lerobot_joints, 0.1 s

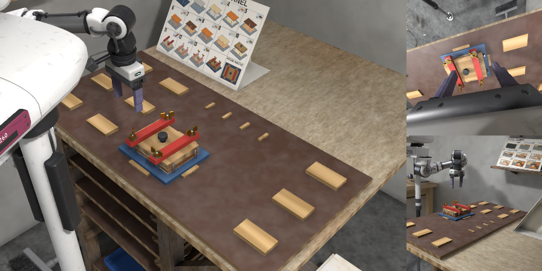R joints -56 100 68 134 -113 -98 124, 546 -73 1087, 1 0 -100, 44 90 0, 79. Torso joints 688. Base. Camera -378 -644 1837, 72 28 -63, 36 -93 0
{"j1.pos": -56.0, "j2.pos": 100.4, "j3.pos": 67.8, "j4.pos": 134.3, "j5.pos": -112.8, "j6.pos": -98.0, "j7.pos": 123.9, "grip.pos": 72, "t1.pos": 687.7, "forward.pos": 0.0, "left.pos": 0.0, "turn_left.pos": 0.0}

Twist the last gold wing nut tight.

{"j1.pos": -56.0, "j2.pos": 101.2, "j3.pos": 67.2, "j4.pos": 133.6, "j5.pos": -113.9, "j6.pos": -98.2, "j7.pos": 124.2, "grip.pos": 72, "t1.pos": 687.3, "forward.pos": 0.0, "left.pos": 0.0, "turn_left.pos": 0.0}
